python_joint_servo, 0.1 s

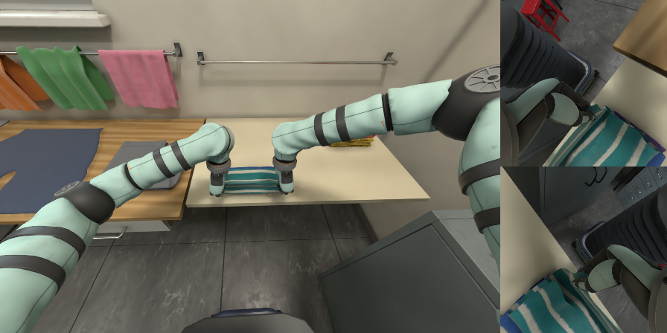R joints 118 45 -118 94 139 -71 -113, 527 -130 808, 46 7 -89, -88 -13 -46, 0, tips 12 30 105, 17 40 105, 6 39 106. L joints 77 32 -54 88 125 -132 -74, 527 72 809, 46 -7 -88, 87 -13 47, 0, tips 12 -30 105, 18 -40 105, 5 -39 106. Torso joints 161. Base. Head -3 34. Camera 206 -5 1271, 67 -4 -75, -5 -100 1
right.servo_j([2.051, 0.786, -2.053, 1.639, 2.423, -1.232, -1.972])
right.gripper.move(0.000)
right.move_thumb(0.012, 0.030, 0.105)
right.move_index(0.017, 0.040, 0.105)
right.move_middle(0.006, 0.039, 0.106)
left.servo_j([1.343, 0.567, -0.951, 1.543, 2.178, -2.297, -1.287])
left.gripper.move(0.000)
left.move_thumb(0.012, -0.030, 0.105)
left.move_index(0.018, -0.040, 0.105)
left.move_middle(0.005, -0.039, 0.106)
torso.move(0.161)
base.move(0.000, 0.000, 0.000)
head.move(-0.050, 0.601)

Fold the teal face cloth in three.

right.move_thumb(0.015, 0.054, 0.096)
right.move_index(0.016, 0.026, 0.098)
right.move_middle(0.004, 0.032, 0.102)
left.move_thumb(0.015, -0.054, 0.096)
left.move_index(0.015, -0.025, 0.098)
left.move_middle(0.004, -0.032, 0.101)
base.move(0.004, 0.000, 0.000)
head.move(-0.052, 0.598)
